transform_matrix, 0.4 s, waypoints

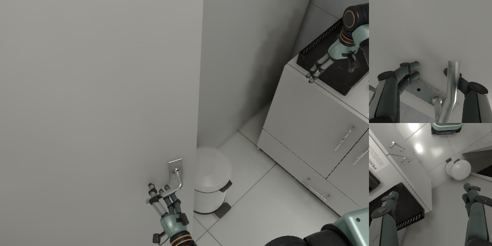R 657 -238 1042, 0 0 -100, 0 100 0, 126, tips 0 -75 146, 12 74 147, -12 74 147. L 422 402 958, 98 17 -6, -4 53 85, 48, tips 0 36 146, 12 -29 148, -12 -29 148. Camera 34 414 1931, 52 -12 -84, -24 -97 -1
right matrix: -1.000 0.000 -0.003 0.657 0.000 1.000 -0.001 -0.238 0.003 -0.001 -1.000 1.042; gripper: 0.126; thumb: 0.000 -0.075 0.146; index: 0.012 0.074 0.147; middle: -0.012 0.074 0.147
left matrix: -0.180 -0.038 0.983 0.422 0.831 0.529 0.173 0.402 -0.526 0.848 -0.063 0.958; gripper: 0.048; thumb: 0.000 0.036 0.146; index: 0.012 -0.029 0.148; middle: -0.012 -0.029 0.148

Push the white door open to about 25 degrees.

right matrix: -1.000 -0.001 -0.001 0.656 -0.001 1.000 -0.001 -0.235 0.001 -0.001 -1.000 1.043
left matrix: -0.230 -0.033 0.973 0.416 0.942 0.245 0.231 0.424 -0.246 0.969 -0.025 0.991; gripper: 0.085; thumb: 0.000 0.056 0.144; index: 0.012 -0.046 0.146; middle: -0.012 -0.046 0.146
